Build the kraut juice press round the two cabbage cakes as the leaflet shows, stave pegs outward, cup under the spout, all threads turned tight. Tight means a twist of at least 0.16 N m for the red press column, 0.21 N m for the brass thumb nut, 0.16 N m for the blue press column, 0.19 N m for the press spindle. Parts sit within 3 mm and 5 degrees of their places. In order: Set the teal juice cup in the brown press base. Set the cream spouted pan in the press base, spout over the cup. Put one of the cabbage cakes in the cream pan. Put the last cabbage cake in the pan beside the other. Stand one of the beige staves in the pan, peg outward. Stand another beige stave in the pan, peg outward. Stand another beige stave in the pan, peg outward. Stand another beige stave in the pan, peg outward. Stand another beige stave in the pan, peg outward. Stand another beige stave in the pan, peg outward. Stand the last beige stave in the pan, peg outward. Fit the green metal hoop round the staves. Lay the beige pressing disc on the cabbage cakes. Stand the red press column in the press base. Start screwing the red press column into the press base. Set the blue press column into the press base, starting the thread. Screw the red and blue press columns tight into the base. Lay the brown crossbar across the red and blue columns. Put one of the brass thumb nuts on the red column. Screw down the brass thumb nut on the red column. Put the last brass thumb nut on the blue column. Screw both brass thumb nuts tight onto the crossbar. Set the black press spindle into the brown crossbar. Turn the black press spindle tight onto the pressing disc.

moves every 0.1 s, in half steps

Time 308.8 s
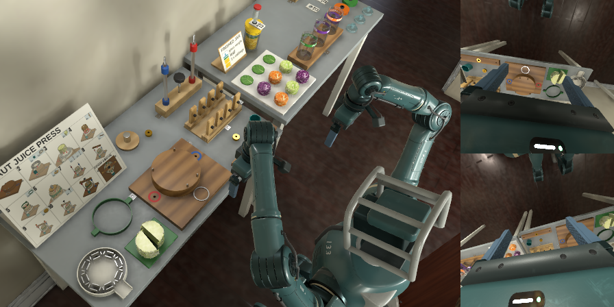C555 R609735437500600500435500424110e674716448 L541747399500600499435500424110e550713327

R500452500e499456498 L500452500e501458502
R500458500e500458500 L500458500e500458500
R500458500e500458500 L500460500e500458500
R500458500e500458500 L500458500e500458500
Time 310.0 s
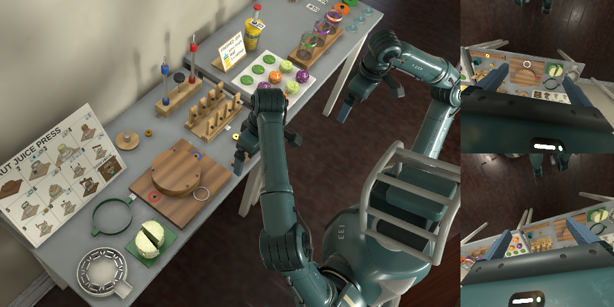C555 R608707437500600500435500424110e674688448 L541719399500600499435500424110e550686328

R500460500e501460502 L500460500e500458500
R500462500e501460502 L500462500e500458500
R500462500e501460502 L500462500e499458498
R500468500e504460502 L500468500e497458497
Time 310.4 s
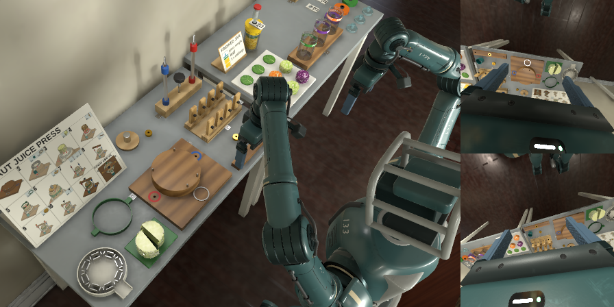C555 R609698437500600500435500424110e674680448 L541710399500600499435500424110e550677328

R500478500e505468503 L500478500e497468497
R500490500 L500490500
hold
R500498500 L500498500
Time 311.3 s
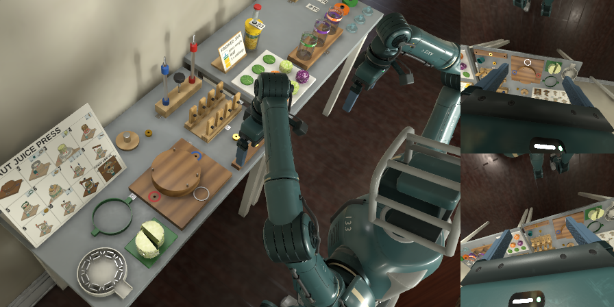C555 R609696437500600500435500424110e674676449 L542708399500600499435500424110e550673327

B524500503
B535500504
B544499505
B552499506
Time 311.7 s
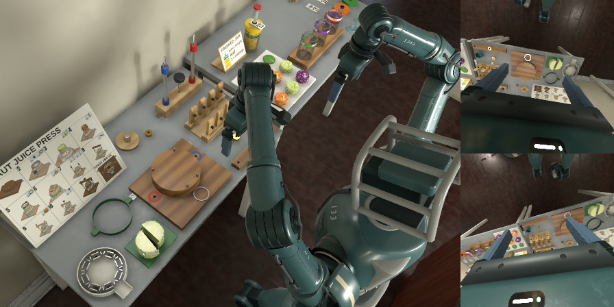C555 R597696446500600500435500424110e663676458 L531707407500600499436500423110e540673335

B559499507
B564500508
B568500509
B569500509
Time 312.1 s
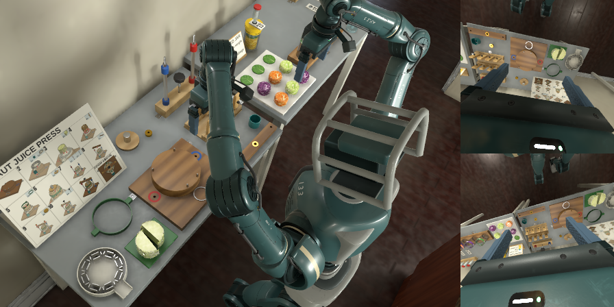C555 R575696463500600500437500422110e640676476 L509708422500600499438500422110e520673350

B568499508
B566499508
B561500508
B556500507
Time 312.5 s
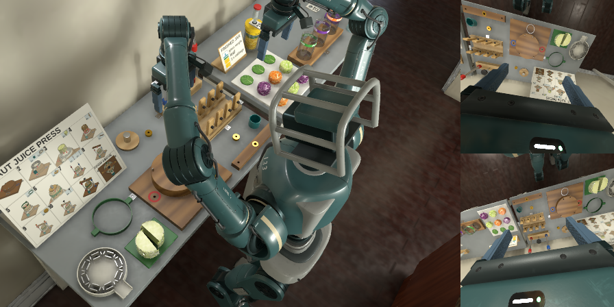C555 R554696478500600500439500421110e616676495 L489708436500600499440500420110e499673366

B549500506
B540499505
B530500504
B520500502
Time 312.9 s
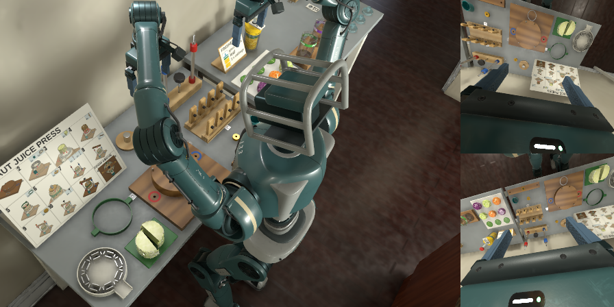C555 R536696490501600500440500420110e600676506 L472708447501600499441500419110e485673376

B510500501
hold
hold
hold
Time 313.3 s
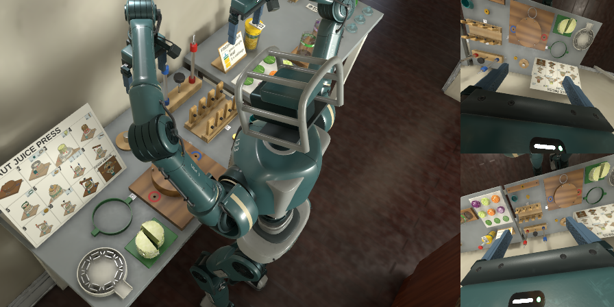C555 R533696491500600500441500420110e598676508 L469708448501600499441500419110e483673377

hold
hold
hold
hold
E499504
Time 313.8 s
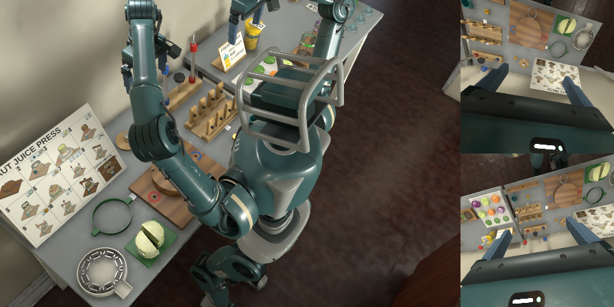C555 R533696491500600500441500420110e598676508 L469708448500600499441500419110e484673377

E496519
E493536
E492541
E494530
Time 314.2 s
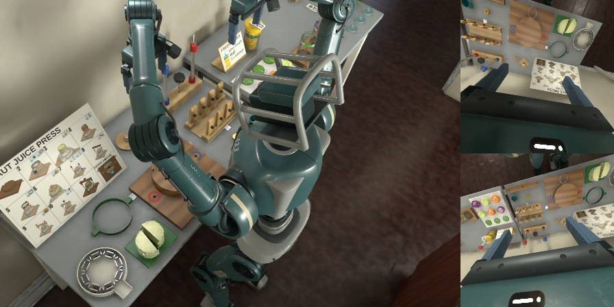C555 R533696491500600500441500420110e598676508 L469708448500600499441500419110e483673377

hold
hold
hold
hold
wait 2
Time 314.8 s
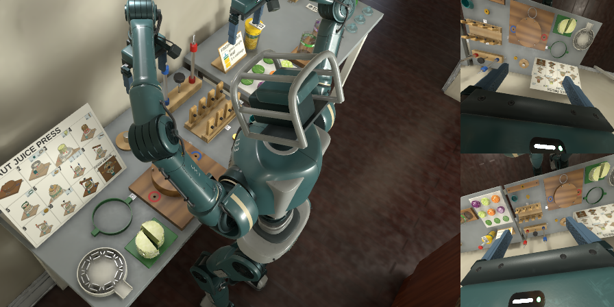C555 R533696491500600500441500420110e598676508 L469708448500600499441500419110e483673377

R504516505500508500463e505510514 L497514492500498500460e486508488
R508538511500520500500e513522528 L493532483500498500460e471516474
R517572523500538500500e525542548 L486558468500496500460e462524456
R524598529500552500500e536556556 L480582455500492500460e452536441
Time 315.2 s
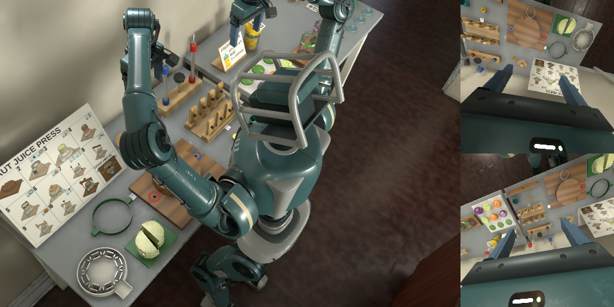C555 R535704494500600500429500429087e601680513 L468714445500600499443500418090e479675372

R528614534500560500500e541566559 L477596448500490500460e450542432
R529620536500564500500e541574556 L476602443500492500500e446554433
R530620535500566500500e541578549 L475604442500492500500
R530622535500566500500e540584545 L475606442500490500500
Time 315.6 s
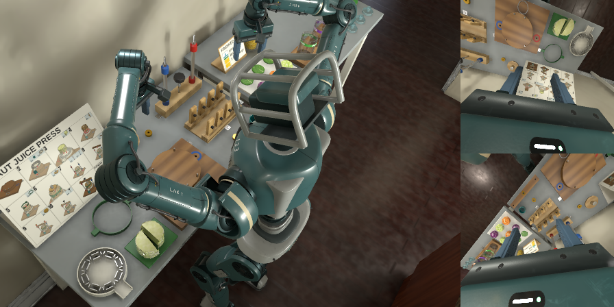C555 R542729501500600500405500468073e610696525 L463736433500600499448500415054e468686358

R530620535500564500500e540584538 L476604443500490500500e461566440
R530622538500564500500e541586529 L475604442500490500500
R530622538500566500500e539592523 L475606442500490500500
R530620535500566500500 L476604441500492500500e476578443
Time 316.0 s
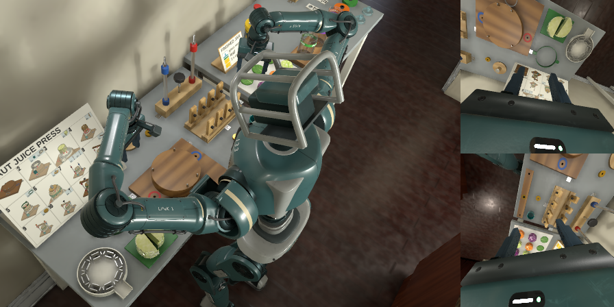C555 R547752508500600500400500509073e618715532 L458755422500600500454500411050e462699345

R532622536500566500500 L477604442500492500500e477590442
R530622535502564499500 L475604442500490500500e489590444
R532622536502564499500 L475604442500490500500e499588444
R532620536503564500500 L475602442498490501500e505584446
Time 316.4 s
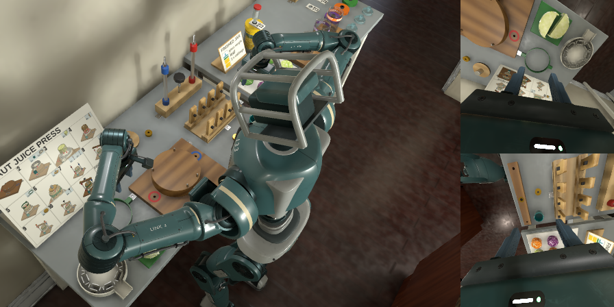C555 R555781516501600499419501559073e628733531 L453780408501600500461500408050e459719333

R533620538503566500500 L475604442498490501500e512580452
R532620536502564499500e538544477 L475604442500490500500
R533620538502564499500e529524482 L475604442500490500500e526556458
R532622536503562500500e517504490 L475604442501492502500
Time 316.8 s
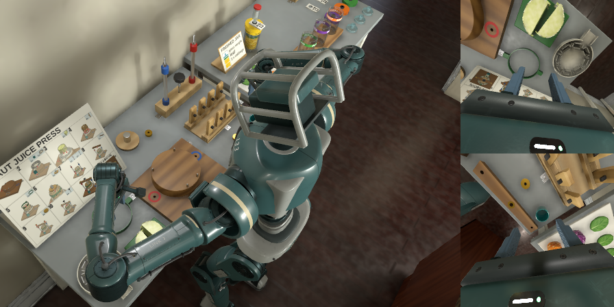C555 R561807524501600500455501589073e636743527 L447803395501600500467500405050e462733323

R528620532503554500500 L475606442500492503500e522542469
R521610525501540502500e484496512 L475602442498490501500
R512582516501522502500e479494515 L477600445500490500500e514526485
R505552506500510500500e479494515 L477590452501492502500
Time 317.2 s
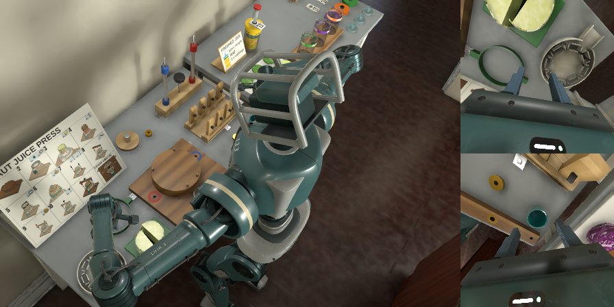C555 R566829529500600500484500599073e634742528 L442825383500600500474500404050e466740318

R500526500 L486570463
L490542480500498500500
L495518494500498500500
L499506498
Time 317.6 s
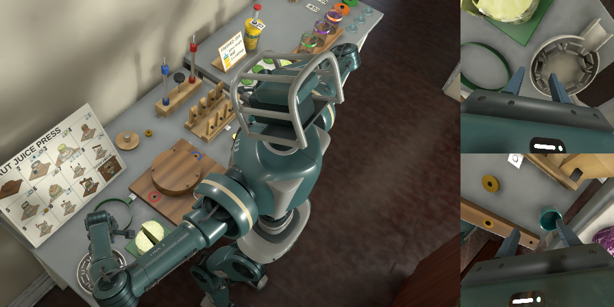C555 R566833529500600500486500599073e632742529 L440835378500600500476500403050e466742318

hold
hold
hold
R500490503500494500500
R500478507500486500500
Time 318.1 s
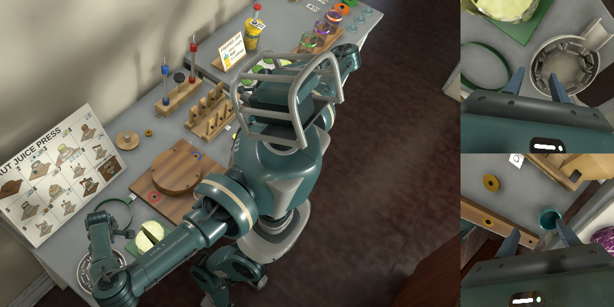C555 R566832529500600500484500599073e633742529 L440835378500600500476500403050e466742318

R499474518500466500500
R497480527500444500500
R498502531500438500500
R498526528500444500500
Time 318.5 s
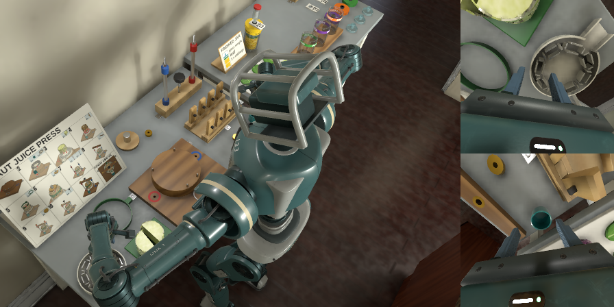C555 R565829535500600500448500585073e634742528 L440835378500600500476500403050e466742318

R499542518500464500500
R499546508502482499500e473502515
R500546503e477508512 Le503504500
R500544500500500500472e478510511 Le501502502
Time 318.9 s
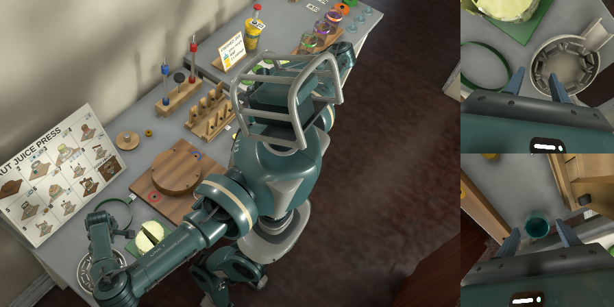C555 R565839537500600501437500578073e628743531 L440835378500600500476500403050e466743318

R500532500e484506509 Le501500502
R500520500
hold
hold
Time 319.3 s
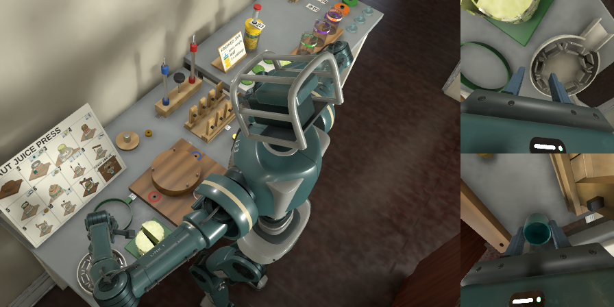C555 R565843536500600500438500578050e626743533 L440835378500600500476500403050e466742318

hold
hold
R500500500500500500494
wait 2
R500484500
R500460500
R500426500
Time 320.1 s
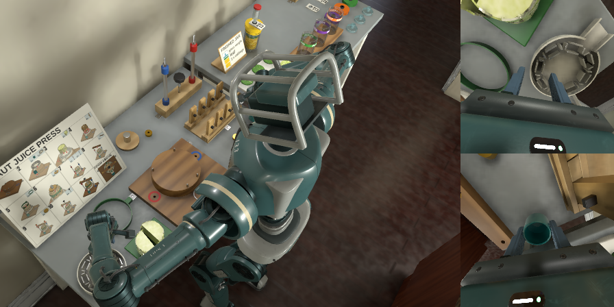C555 R565841537500600500438500578049e628743531 L440835378500600500476500403050e466743318

R496402495500502500500
R487404475500508500500
R475422452500518500500
R459454424500530500500
